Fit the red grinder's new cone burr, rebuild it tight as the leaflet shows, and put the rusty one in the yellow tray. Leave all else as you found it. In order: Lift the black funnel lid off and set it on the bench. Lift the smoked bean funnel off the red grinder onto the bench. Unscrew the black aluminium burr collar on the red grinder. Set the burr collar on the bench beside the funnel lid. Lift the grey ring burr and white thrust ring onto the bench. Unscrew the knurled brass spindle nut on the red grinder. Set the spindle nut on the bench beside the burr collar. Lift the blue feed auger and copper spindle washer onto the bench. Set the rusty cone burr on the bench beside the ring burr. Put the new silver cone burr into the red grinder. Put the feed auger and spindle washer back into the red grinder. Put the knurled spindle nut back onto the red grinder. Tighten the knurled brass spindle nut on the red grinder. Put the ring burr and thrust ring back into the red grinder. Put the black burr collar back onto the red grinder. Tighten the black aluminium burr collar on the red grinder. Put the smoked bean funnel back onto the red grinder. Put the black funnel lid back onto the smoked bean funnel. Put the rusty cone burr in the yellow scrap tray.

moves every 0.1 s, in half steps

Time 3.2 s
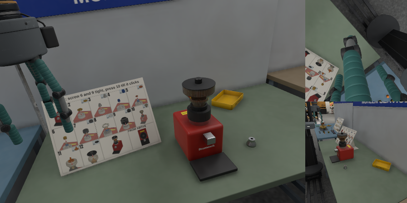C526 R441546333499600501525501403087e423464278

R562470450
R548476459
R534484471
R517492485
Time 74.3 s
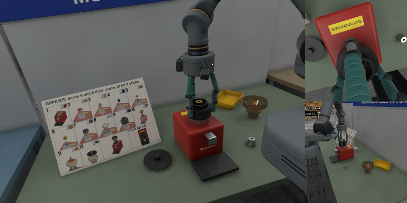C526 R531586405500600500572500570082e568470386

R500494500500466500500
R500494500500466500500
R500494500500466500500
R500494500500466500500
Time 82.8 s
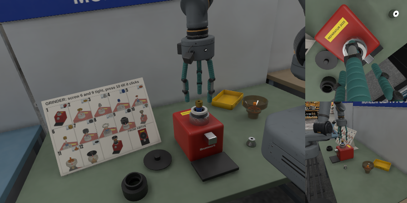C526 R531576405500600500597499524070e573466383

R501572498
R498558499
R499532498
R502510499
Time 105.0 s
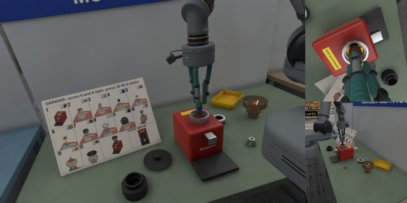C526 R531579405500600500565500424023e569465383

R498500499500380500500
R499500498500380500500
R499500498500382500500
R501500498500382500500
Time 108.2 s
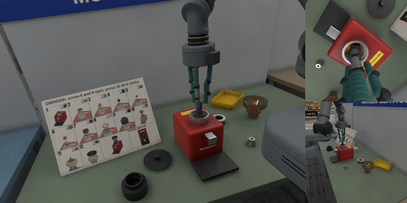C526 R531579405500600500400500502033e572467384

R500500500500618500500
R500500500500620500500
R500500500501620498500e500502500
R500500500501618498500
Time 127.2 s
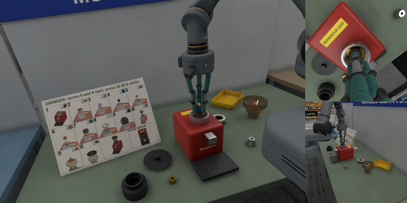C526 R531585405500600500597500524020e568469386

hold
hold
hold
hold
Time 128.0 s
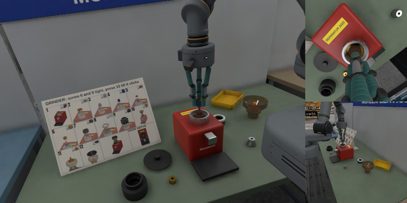C526 R531578405500600500597500524020e572467384

R514438508
R532450518
R558478531
R580506542
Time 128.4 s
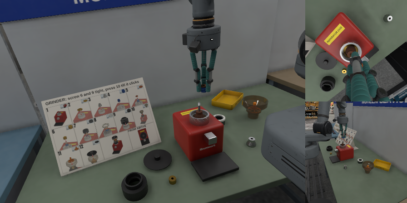C526 R538567409500600500597500524020e581463382

R587530546
R585546545
R576564539
R565576533e513524543
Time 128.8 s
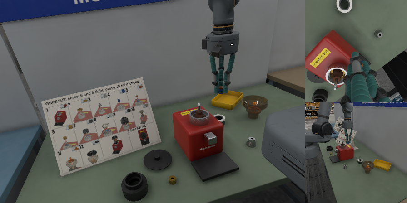C526 R556577418500600500597500524020e588465387

R550588527
R536596519
R521600512
R510604507
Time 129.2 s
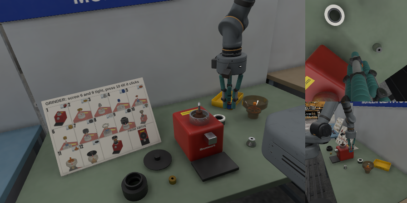C526 R565598423501600500597499524020e585474400

R505606504
R502606501
R498596499
R496586499499500502500e479576531
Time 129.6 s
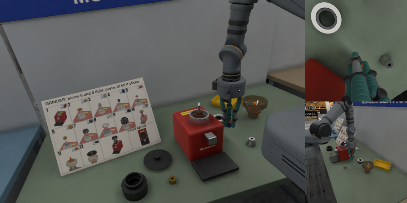C526 R566621424501600500597499524020e576490412

R496564499
R500538500
R500518500
hold
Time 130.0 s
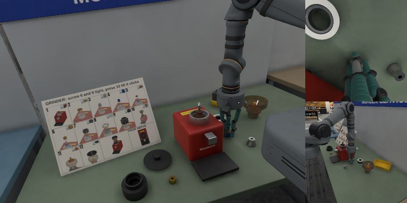C526 R566631424500600500597500523020e574499415

hold
hold
R498500499500500500514
hold
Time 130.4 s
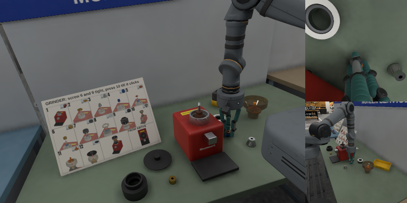C526 R565631424500600500597500523020e573499415

hold
hold
hold
hold
hold
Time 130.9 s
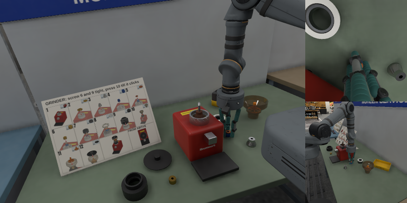C526 R565631424500600500597500523027e573499415

hold
hold
hold
R500486500e515492485
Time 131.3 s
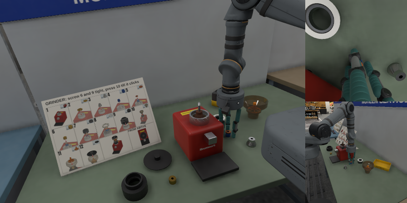C526 R565631424500600500597500523034e573499415

R500460500
R502432499
R500412500
R499400502
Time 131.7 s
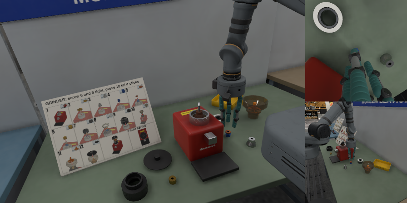C526 R565615424500600500597500523034e579488408

R500394500
R499394498
R495396496
R489398495
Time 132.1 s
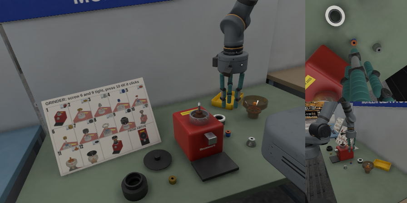C526 R565594423499600500597501524034e589473397

R480398490501500498500
R468404482
R453414476
R436438469
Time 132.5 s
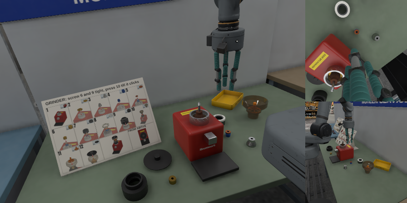C526 R558573420499600501597500524034e593465386

R420468460
R411494454
R409512453
R420522458
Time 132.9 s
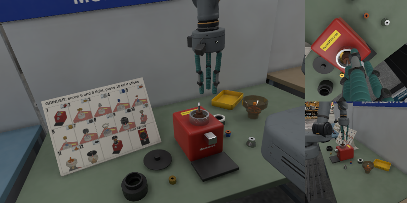C526 R540570410501600500597499524034e583465383

R437524467
R460518478
hold
hold
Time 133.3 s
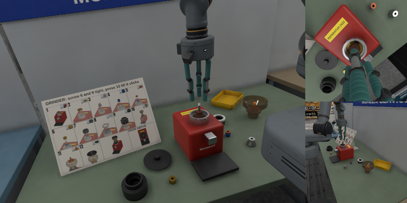C526 R531574405501600500597499524034e574467383

R502500501
hold
R500518500
R500550500
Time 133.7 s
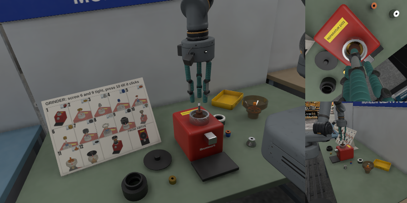C526 R531577405500600500597500524034e574467383

R500568500
R499564502
R500544500
R501518498
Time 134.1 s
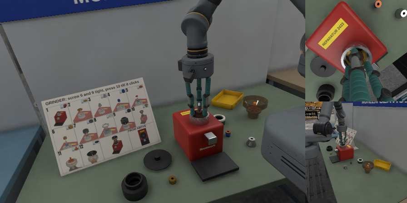C526 R531588405501600500597499524034e567472387

hold
R500500500
R499500502499500502477
hold
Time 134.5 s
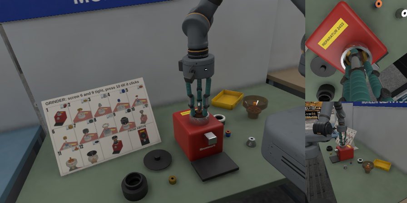C526 R531589405500600500597500524030e568472387

R500500500500500500500
hold
hold
hold
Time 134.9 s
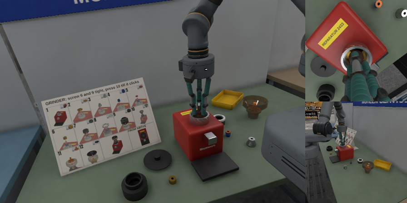C526 R531589405500600500597500524022e568472387

hold
hold
hold
hold
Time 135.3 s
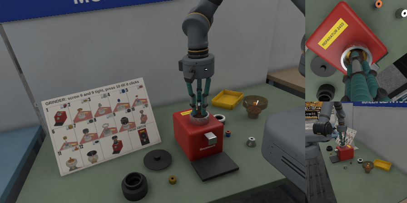C526 R531589405500600500597500524021e568472387

R500484500
R500466500
R500450500
R502438501
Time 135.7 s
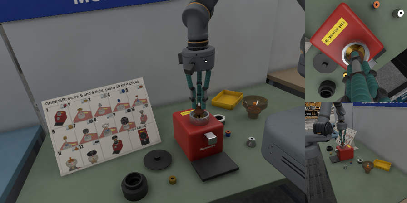C526 R531582405500600500597500524021e571469385

R500426500
R503426503
R516432509
R534448518
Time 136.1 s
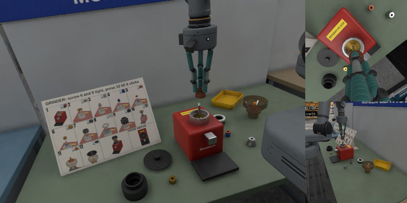C526 R533565406499600500597501524021e579465381

R561474534
R582500547
R595514552
R599518555
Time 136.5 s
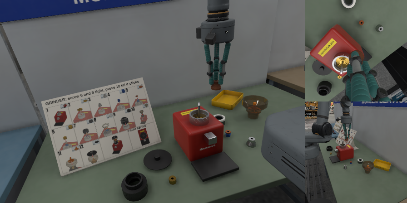C526 R551565417499600500597501524021e590463382

R595526552501500498500
R590536549e540510528
R584552547
R578566541
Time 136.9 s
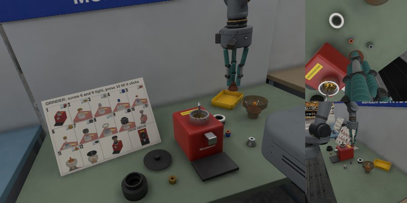C526 R571575428500600500597500524021e598465389

R563580535
R548592528
R534602518
R523606513
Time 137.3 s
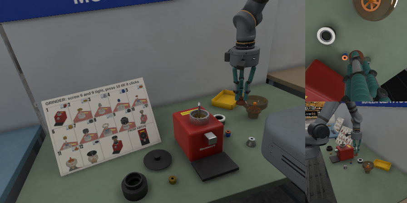C526 R580596433500600500597500524021e598473401

R511608505
R502608501
R498600499
R498588499
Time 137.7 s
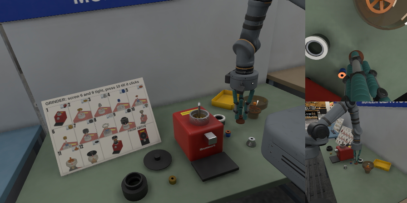C526 R582619434501600500597499524021e592488415

R498564499
R496540499
R498518499
R498504499
